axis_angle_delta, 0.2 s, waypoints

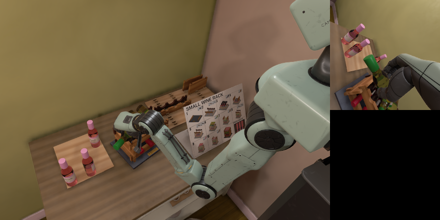R 482 272 249, 33 -23 -92, 75 66 10, 39, tips 21 27 149, 30 86 150, 8 85 150, -14 52 67. Base. Camera -141 429 1012, 63 -34 -70, -42 -91 6

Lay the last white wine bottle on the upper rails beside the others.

position: 3.4 -1.0 -0.5; rotation: -0.49 0.02 0.87 24.8; gripper: 2.5; thumb: 0.2 3.3 -1.0; index: -0.2 -1.6 -0.4; middle: 0.0 -1.6 -0.5; ring: 0.0 0.0 0.0
